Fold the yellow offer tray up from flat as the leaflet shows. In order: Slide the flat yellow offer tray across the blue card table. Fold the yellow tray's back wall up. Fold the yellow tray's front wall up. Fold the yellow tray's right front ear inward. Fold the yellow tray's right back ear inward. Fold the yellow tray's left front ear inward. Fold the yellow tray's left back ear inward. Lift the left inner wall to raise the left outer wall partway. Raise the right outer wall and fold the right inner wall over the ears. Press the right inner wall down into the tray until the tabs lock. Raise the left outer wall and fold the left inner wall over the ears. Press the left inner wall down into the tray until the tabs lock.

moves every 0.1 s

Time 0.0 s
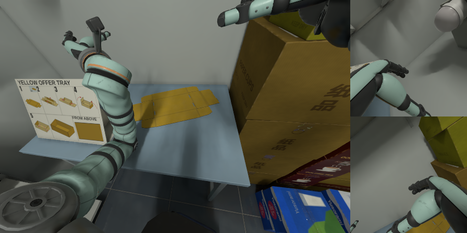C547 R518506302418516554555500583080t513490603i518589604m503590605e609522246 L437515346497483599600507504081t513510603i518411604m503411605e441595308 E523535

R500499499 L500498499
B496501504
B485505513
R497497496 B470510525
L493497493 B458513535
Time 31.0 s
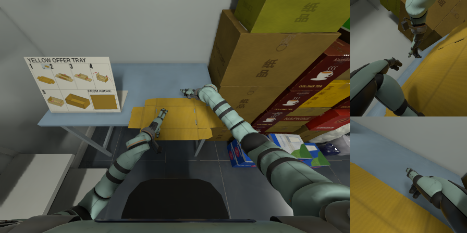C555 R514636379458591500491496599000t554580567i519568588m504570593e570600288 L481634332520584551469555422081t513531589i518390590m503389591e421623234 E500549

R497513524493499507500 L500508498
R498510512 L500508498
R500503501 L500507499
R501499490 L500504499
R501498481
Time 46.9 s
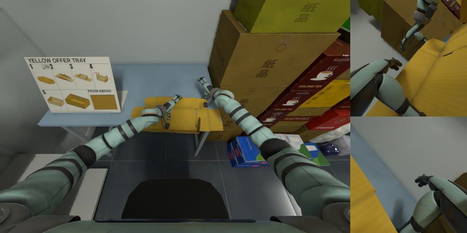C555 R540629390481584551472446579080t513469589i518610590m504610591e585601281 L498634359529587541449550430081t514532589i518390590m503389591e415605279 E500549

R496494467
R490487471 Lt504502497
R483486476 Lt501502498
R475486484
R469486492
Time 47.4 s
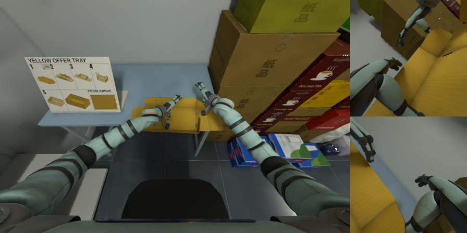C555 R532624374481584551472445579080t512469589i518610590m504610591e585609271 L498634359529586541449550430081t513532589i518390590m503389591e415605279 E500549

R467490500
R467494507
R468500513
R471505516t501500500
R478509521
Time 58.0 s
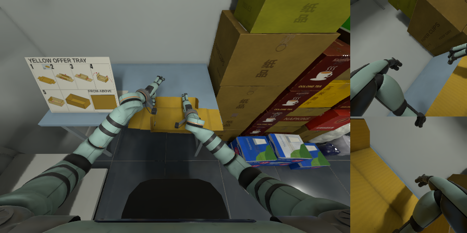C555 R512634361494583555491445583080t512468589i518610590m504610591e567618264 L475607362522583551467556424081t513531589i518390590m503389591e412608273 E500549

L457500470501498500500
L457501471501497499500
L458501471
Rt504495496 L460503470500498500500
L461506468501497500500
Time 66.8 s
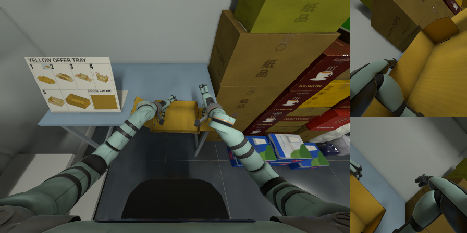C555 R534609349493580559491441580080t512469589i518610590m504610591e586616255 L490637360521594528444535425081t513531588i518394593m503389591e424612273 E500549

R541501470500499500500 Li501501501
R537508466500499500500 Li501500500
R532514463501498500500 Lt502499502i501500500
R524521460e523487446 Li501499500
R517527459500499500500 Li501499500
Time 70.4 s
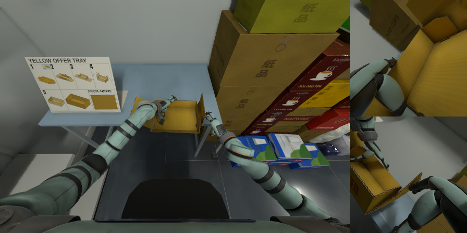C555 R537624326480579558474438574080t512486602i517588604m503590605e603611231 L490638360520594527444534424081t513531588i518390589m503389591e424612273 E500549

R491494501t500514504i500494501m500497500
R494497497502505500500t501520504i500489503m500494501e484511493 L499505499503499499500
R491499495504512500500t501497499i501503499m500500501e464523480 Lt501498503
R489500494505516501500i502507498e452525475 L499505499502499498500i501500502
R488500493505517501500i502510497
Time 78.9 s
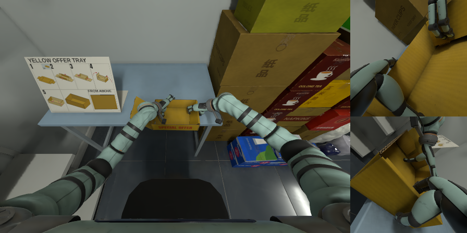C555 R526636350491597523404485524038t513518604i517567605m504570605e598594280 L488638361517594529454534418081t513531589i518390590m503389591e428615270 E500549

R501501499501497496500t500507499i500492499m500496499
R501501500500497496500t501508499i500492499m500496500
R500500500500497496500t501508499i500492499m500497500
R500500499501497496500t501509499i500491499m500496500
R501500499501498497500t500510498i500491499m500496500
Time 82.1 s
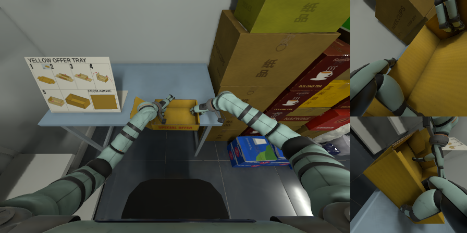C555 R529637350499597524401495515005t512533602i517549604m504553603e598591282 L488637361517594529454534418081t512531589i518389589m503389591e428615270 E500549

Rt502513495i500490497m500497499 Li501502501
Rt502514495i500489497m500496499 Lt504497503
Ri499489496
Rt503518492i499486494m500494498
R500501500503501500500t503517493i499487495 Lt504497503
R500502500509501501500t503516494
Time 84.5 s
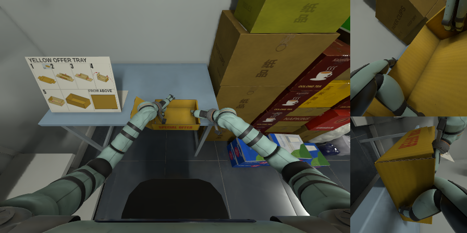C555 R529637351498579562403484517007t514530604i518548605m504552604e600604266 L488637362517594529454534418081t514531589i518390590m503389591e429615271 E500549

R501493500t500498500i500502500m500502500
R501487498501501503500t500498500i500502500m500502500 L500494500504499498500t502497503
R500481494495505508500t500497500i500503500m500503500 L499476501505498497500
R499478492490507510500t500490500i500510500m500509500 L498461502506498497500
R499477492488508511500t499485500i500515500m500515500 L496455500505498497500t498501499
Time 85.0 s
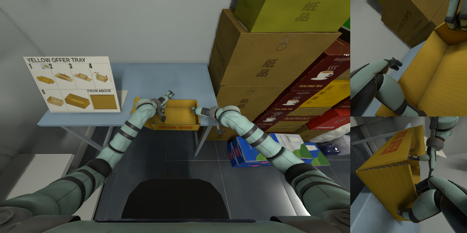C555 R529631348495581559405478523014t514527604i518552605m504556604e601603263 L487631361518593533456537418081t516529591i518390590m503389591e428614269 E500549

R500477493488508511500t499481500i500519500m500517501 L495455499504498497500t497502498
R500478494488508510500t499480500i500519500m500519501 L495456499504498498500
R500477496488508510500t500481500i499519500m500519500 L487468491504496499500
R500477497488508511500t501483500i499515500m500519498 L473485479504494499500
R490481504491509511500t500483497i500517496m500517496 L464496472504494498500t500501499
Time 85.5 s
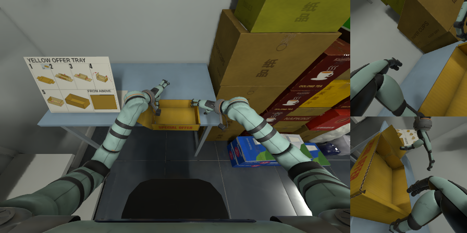C555 R529618345484591538417466545074t513498605i518583606m503586605e602601265 L480610358519589542463546419081t513531589i518390590m503389591e425615267 E500549

R474486515496511510500t500483494i500517492m500515493e471514513 L462499469504494498500
R465489523500513510500t501481490i500516490m500518489 L462501469503493499500
R464490525501514510500t497481487i500518487m500512491 L463503469503493499500
R465492524501514510500t500487489i500513489m500511492 L466505467503494499500e485507453
R465492524501514510500 L469508464504495499500e486504448
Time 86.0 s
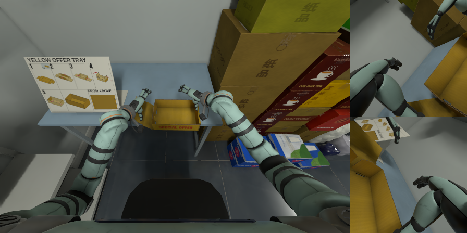C555 R514613356475589539436455562080t512473594i518604595m503606594e582609272 L463610343516585549473552419081t513531589i518390590m503389591e416621244 E500549

R469499520502513509500i500504497 L472512461504496499500e486500443
R475510516502510507500t500499499m500501499 L475517460503497499500
R484525510501507504500e484505498 L478519459503497499500
R493539504e498504495 L480520458504497499500
R500542500 L482523461504497499500
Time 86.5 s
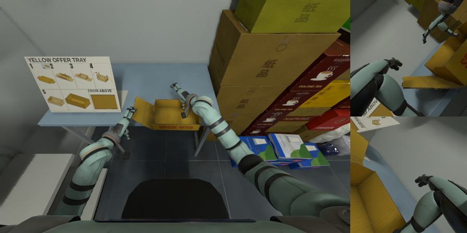C555 R501622365472585544455448572080t513469589i518610590m503611591e568613273 L447619320515581557481559422081t513531589i518390590m503389591e410617211 E500549

R502536499 L483527464503498500500
R501528498 L488535474502499500500
R501519499 L494543490501499500500
R500511500 L498536512
R501509500 L500519533
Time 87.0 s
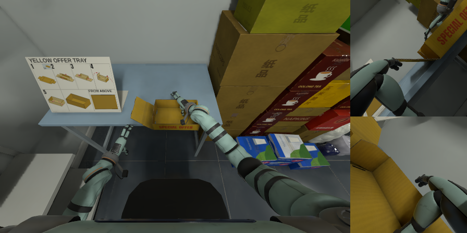C555 R501634366472585544454448572080t512469588i518610590m503611591e568614272 L442638313514578561483562424081t513531589i518390590m503389591e411613199 E500549

L501506533
Rt502499500 L501500517
Rt503500501
L501498500
Lt500500501m500501501
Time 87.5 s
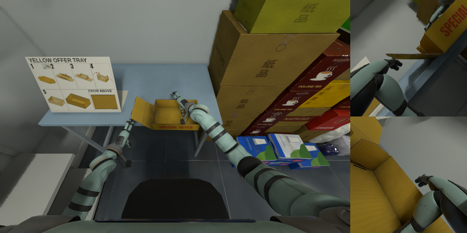C555 R501635366473587542454450573080t512469589i518610590m503611591e568614272 L442640321514579560483562423081t513531589i518390590m503389591e411617207 E500549

L504493501t500494505i500506505m500507505
L510484501499501500500t500489509i500512509m500512509
L514479503498502500500t500489508i500512509m500513509
Rt503499501 L515479505498502501500t500492506i500512508m500512508
L515480507498502501500t500495503i500511507m500511506
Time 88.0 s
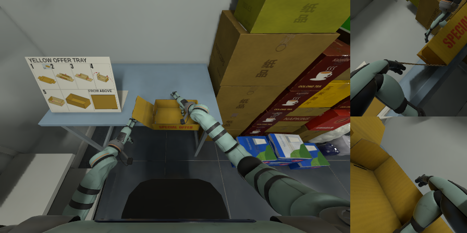C555 R501635366473587542454450573080t512469589i518610590m503611591e568614272 L446634322514580558482560422081t513522597i518401598m503401600e412618210 E500549

L516481508498502500500t500497502i500505503m500505503
Rt504500500 L517483509498502500500t500496502i500505503m500504502
Rt507500499 L517484510t500494503m500502501
Rt503500499 L518485510498501501500t500496502i500504501
L519487509498502501500t500491502i500509502m500506501
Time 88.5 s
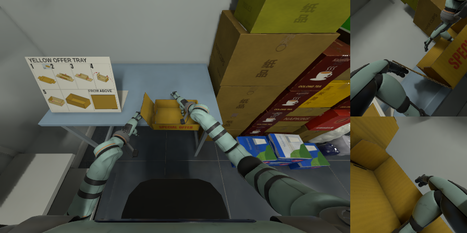C555 R501635366473587542454450573080t513469589i518610590m503611591e568614272 L455625326515582555479558421081t513514601i518411604m504410605e416621220 E500549

Rt501500500 L519488509498502500500t500481503i500515503m500509501
L520489509498502500500t500501500i500496499m500499500
L519492511499504501500t500503500
L519495514500509500500i501486496
Rt502500500 L517498517500513500500t500503500i501492497
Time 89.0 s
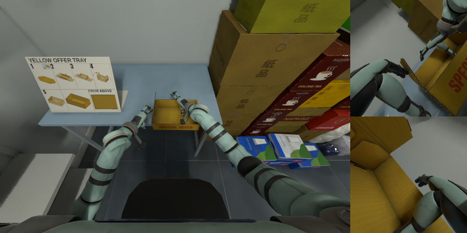C555 R501635366473587542454450573080t512469588i518610590m503611591e567614272 L466620333519584552471555421081t513509603i516412605m504411605e419623232 E500549

L514499518499515500500i502494498
Rt503499501 L512501517498516501500
Rt504499501 L510503517498517501500i503499499
Rt503500501 L509505516498518502500i503501500
Rt502500501 L507506515497518502500i502502501
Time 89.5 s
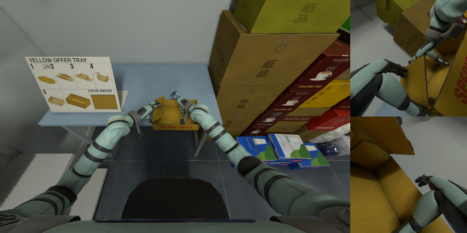C555 R501634366473587542454450573080t512468589i518610590m503611591e568614272 L473622342532585542448552433081t513510603i518408603m504410605e403614252 E500549

Rt501500500 L505507516496517502500
L505510517496516504500i501500500
L504513518496514505500i500501500
L503515517495511506500
Rt502500500 L502511512496507505500i499501500m500501500
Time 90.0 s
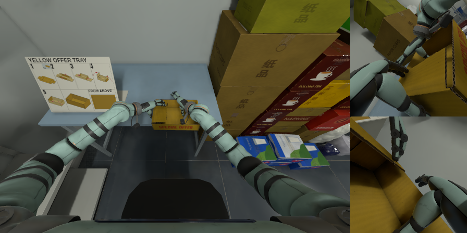C555 R501635366473587542454450573080t512469589i518610590m503611591e568614272 L475629350535590526428543446081t513510603i519410604m504409605e395598272 E500549

L501505505
Rt503500500 Li499501501
L501500499499500500500m499502501
Rt503500500
hold
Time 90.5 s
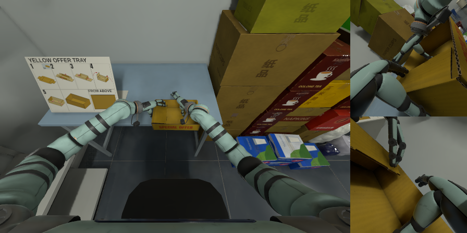C555 R501635366473587542454450573080t512469589i518610590m503611591e568614272 L475630351534591524426541448081t513510603i518410604m504409605e396596274 E500549

Lm500503501
L501499500
Rt503500501 L501499500500500500500t500499500i500502500m500502500
L503498499503501497500t500496501i500504501m500501500
L504497499506502493500t500497501i500503501
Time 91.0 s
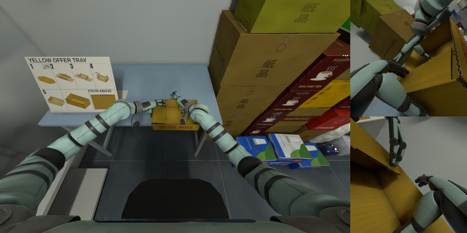C555 R501635365473587542454450573080t513469588i518610590m503611591e568614272 L475630351536590525426544449081t513509604i518413605m503410605e396597273 E500549

L503497499506502494500t500492501i500503501
L501499500504502497500t500491502i500505501m500502500
Lt501489502i500507501m500503500
L501500500501502500500t501490502
L501501500501502501500t501490502
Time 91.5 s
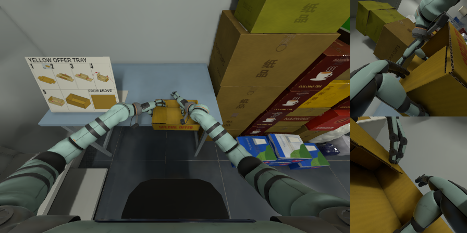C555 R501635366473587542453450573080t512469588i518610590m503611591e568614272 L476629351542586529427551454080t512507604i518417605m503413605e396599271 E500549

L502501501500502503500
Rt504500501 L502501501499502504500
L502501501499502504500
L502502501499502504500t501492501i500504501m500501500
L502502501499502504500t501493501
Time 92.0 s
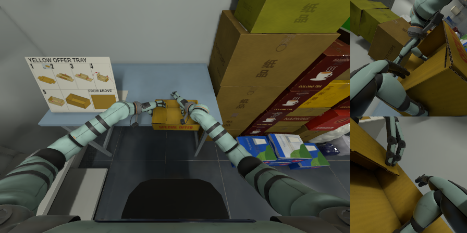C555 R501635366473587542453450573080t512469589i518610590m503611591e568614272 L475630351537589527422546457074t512503605i518418606m503414605e396597274 E500549

L502502500499502504500
L502502500499502504500i500503500m500501500
L502502500500503504500i500503500
L502501500500503503500
L502501500500502503500t501495500i500503500m500501500
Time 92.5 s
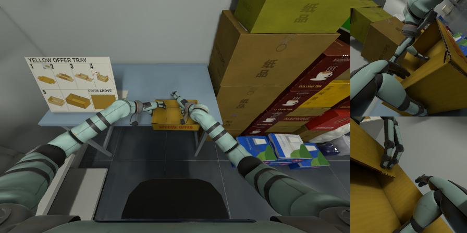C555 R501635366473587542453450573080t513469589i518610590m503611591e568614272 L475631351532591525417540460070t513500605i517420606m503415605e396595276 E500549

Rt504501501 L501502500500502503500
L501502500499502503500i500504500m500501500
L501502501500502504500t500495500i500505500m500502500
L501502501500503504500
L501502500500503503500t500495500i501505501m500503500
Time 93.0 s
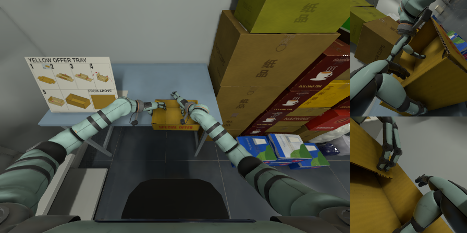C555 R501635365473587542453450573080t513469589i518610590m503611591e568614272 L475633351528593523413535464066t513497605i517422605m503417605e397593278 E500549

L500502500500502503500t500495500i501505501m500503500
Rt503500501 L500501500500502504500i501506501
L500501500500502504500t500496500m500502500
L500501500500502503500t500496500i500506500m500502500
L500501499501503502500t500496500i500506500
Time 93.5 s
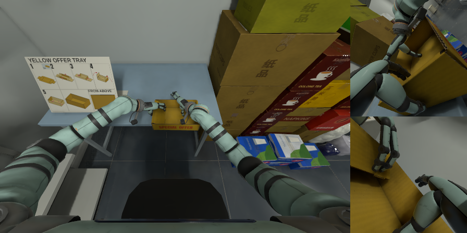C555 R501635365473587542453450573080t513469588i518610590m503611591e568614272 L474634351523595522410530467060t513494605i517424606m503420605e397592280 E500549

L500501499501503503500t500496500i500506500m500502500
L500501500500502503500t500496500i500506500m500502500
L500502500500502504500t500496500i500506500m500502500
L500501500500503504500t500496500i500507500m500502500
L499501500500503503500t500496500m500502500
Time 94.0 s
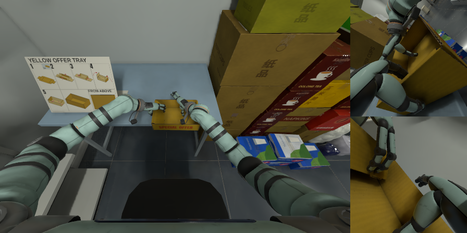C555 R501635365473587542454450573080t513469589i518610590m503611591e568614272 L474634351519596522407524472053t513491605i517427605m503423605e398591281 E500549

L499501500500502504500t500496500i501506500m500503500
L500501500500502505500t500496500i501507500
Rt503499502 L500501500500503504500t500496499m500503500
L499501500501503503500t500496499i500507499m500503500
L499501500501502503500t500496499m500503500
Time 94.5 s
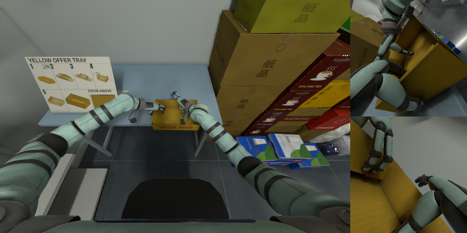C555 R501634365473587542454450573080t513468589i518610590m503611591e568614272 L473635351514597522405519476046t513487605i518430606m503426605e398589283 E500549

Rt503500500 L499500500500502503500t500496500i500507500m500503500
Rt507499499 L499500500500503504500t500496500i500507500m500503500
Rt503500499 L499501500501503504500
Rt504500499 L500501500501502504500t499496500i500507499m500503500
L500500499501502504500t500496500i500507499m500503500
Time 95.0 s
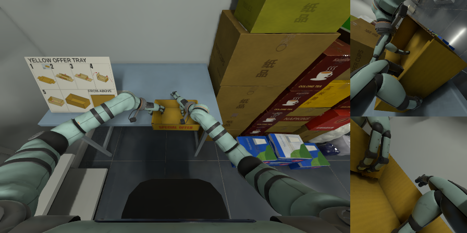C555 R501634365473587542453450573080t513468589i518610590m503611591e568614272 L472636351508597523403512481038t513483604i518435605m504431605e399588284 E500549

Rt500501500 L499500499501503504500t500494499i500507499m500503500
L499500500501503503500t500493499i500508499m500503500
L499500500500503503500t500492498i500508499m500504499
Rt501500500 L499500500500503503500t500492498i500509498m500504499
Rt502500500 L499500500501502502500t500491498i500509498m500504499
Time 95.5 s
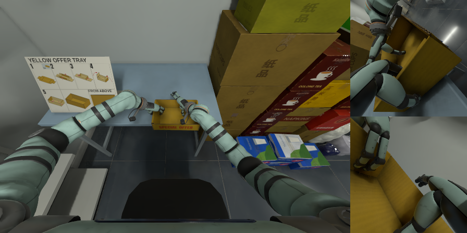C555 R501635365473587542454450573080t512469588i518610590m503611591e568614272 L471637351503597524401506487027t513478603i518440605m504436604e399587286 E500549

Rt503500501 Lt500491498i500508498
L499500500t500491498i500509498m500503500
Rt504499501 L498500500t500489498i500510498
Rt503499501 Lt500488497i499512498m500503500
L498500500t500487496i499514497m500504499
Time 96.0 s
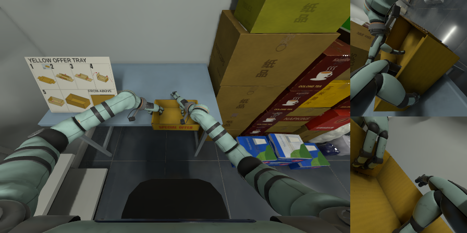C555 R501635365473587542454450573080t513469589i518610590m503611591e567614272 L471637351503597525401506487024t513476603i518440605m504438604e399587286 E500549

Rt501500500 Lt501486496i499515496m500505499
Rt502500500 Lt501485496i500516496m500506499
Rt502500499 Lt501484495i500517495
Rt501500500 Lt501483494
Rt501500499 Lt501482493i499518494m500506498
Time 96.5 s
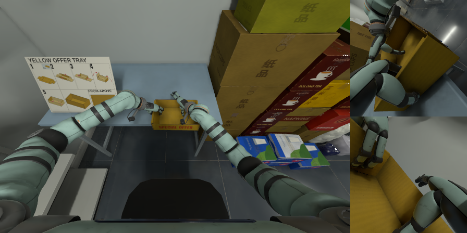C555 R501635365473587542454450573080t513469589i518610590m503611591e567614272 L471637351503597525401506487021t513474604i518441605m504440605e399587286 E500549

hold
Lt501480493i499519494
Rt503499500 L500500500
Lt502479492i499520494m500507498
L499500499t502478491i499520493
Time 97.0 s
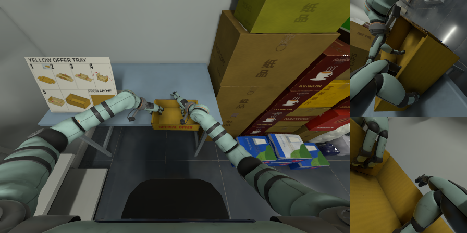C555 R501635365473587542454450573080t513469588i518610590m503611591e567614272 L471637351503597525401506487021t513474604i518442605m503440604e399587286 E500549

Rt502499500 Lt502477490i499521493m500507498
Rt502499500 L498500500t502476489i499521492
hold
L497501499
Rt501499499 Lt502477490i498521492m500508497
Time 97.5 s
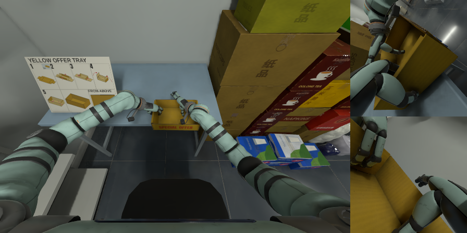C555 R501634365473587542454450573080t513469589i518610590m503611591e567614272 L470637351503597525401506487016t513471602i519444605m503441604e398587285 E500549

Rt500499499
hold
Rt501499499 Lt502478490i500520492m501508498
L500499500
hold
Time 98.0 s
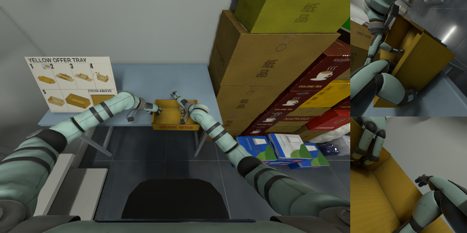C555 R501635365473587542454450573080t512468589i518610590m503611591e568614272 L469637351502597525401506487005t513467602i519452603m504448602e398587285 E500549

Rt502500499 Lt502479491i498514495
Rt501500499
Rt500500499
Rt501499499 Lt503478490i498516493m500505499
Rt502499499
Rt503499499 L503499500
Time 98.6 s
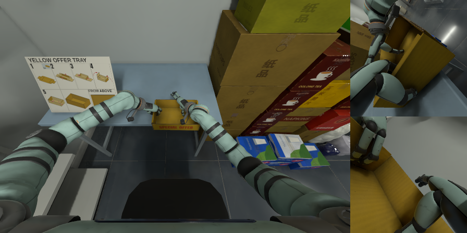C555 R501635365473587542454450573080t511469588i518610590m503611591e568614272 L469637351503597525401506487004t513467602i519452604m504448603e398587285 E500549

Rt504499500 L504499500
Lt504477489m500505498
Rt504499500
Rt503499500
hold
Rt503499500
hold
L503499499501500500500t503479490i498512495m500503498
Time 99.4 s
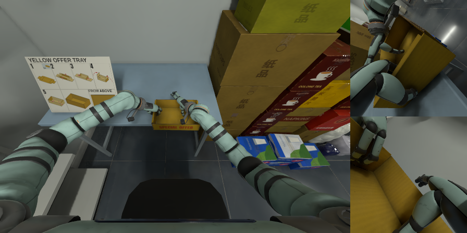C555 R501635365473587542453450573080t512468589i518610590m503611591e568614272 L470637351502597525401506487004t513468603i519453604m504449603e399587285 E500549

Rt502499499 L503500499506499499500t503482492i498510496m500502499
L503502499510499498500t503485494i498508497m500501499
Rt502500499 L502503499512499498500t502487495
Rt503500499 L502504500513499499500t503488496i499507498m500501500
L503505500513499499500t503489497i499506498
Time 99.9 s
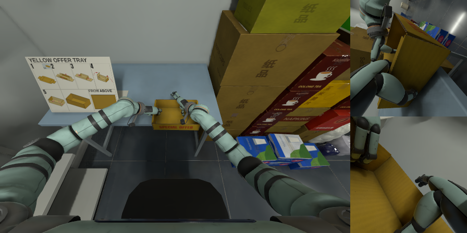C555 R501635366473587542454450573080t512469588i518610590m503611591e568614272 L470638351504591541401510487005t512468603i518452604m504449603e396591280 E500549

Rt504499499 L503505501512499498500
Rt505499499 L502505501512498498500t503489497i500505499
L502505500512498498500t503489496i500504499m499500500
Rt505499500 L501507500513499499500
Rt506499500 L501508500512499499500t500488496i500504498m500499501
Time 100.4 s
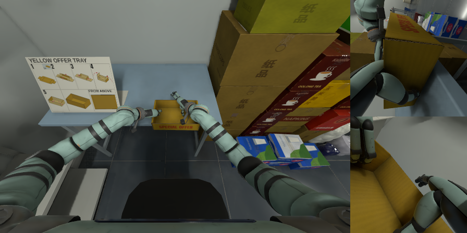C555 R501635366473586543454450573080t513469588i518610590m503611591e568614273 L470638352505579561402516486007t514471604i517453604m503449603e395598273 E500549

L501509500508500499500
Rt504498500
Rt504498499 L500509500505501500500
hold
Rt503499499
hold
Rt503499499 L500508500t500491497i500502499
